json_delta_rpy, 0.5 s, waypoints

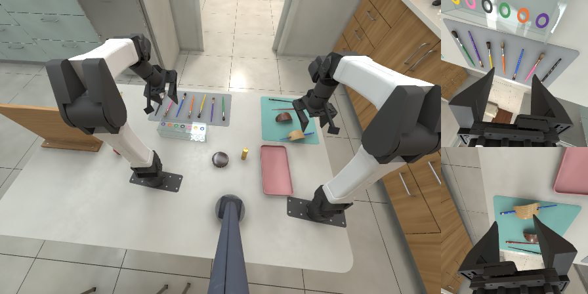R 350 -262 102, 6 -12 -99, -38 92 -13, 70. L 355 328 112, 33 -23 -92, 0 97 -24, 75. Camera -95 13 628, 48 10 -87, 20 -98 0

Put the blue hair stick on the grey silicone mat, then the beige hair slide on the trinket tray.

{"right": {"position": {"x": 0.5, "y": 23.3, "z": -10.3}, "rotation": {"roll": -9.3, "pitch": 13.1, "yaw": 36.7}}}
